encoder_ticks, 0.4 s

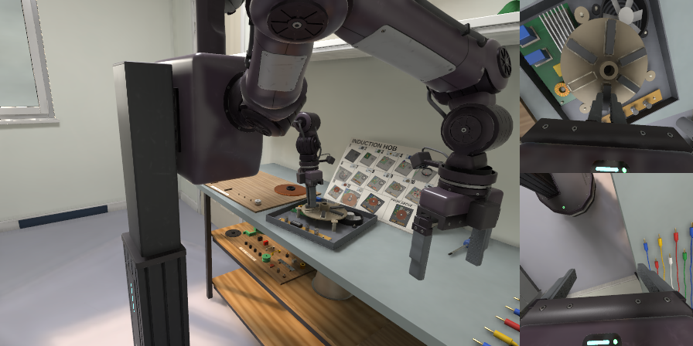R joints 52 134 -63 126 -73 18 -164, 201 -520 213, 0 0 -100, 97 -25 0, 110. L joints 86 26 -101 99 -69 -5 -36, 449 26 78, 3 -16 -99, -33 -93 14, 12. Torso joints 759. Base. Camera -275 -693 466, 55 79 -27, 83 -56 2
2641,3567,1335,3482,1219,2258,182,110,3031,2339,901,3178,1263,1996,1633,12,759,0,0,2048

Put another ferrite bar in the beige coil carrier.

2641,3567,1335,3482,1219,2258,182,110,3023,2339,895,3173,1271,1989,1627,9,759,0,0,2048
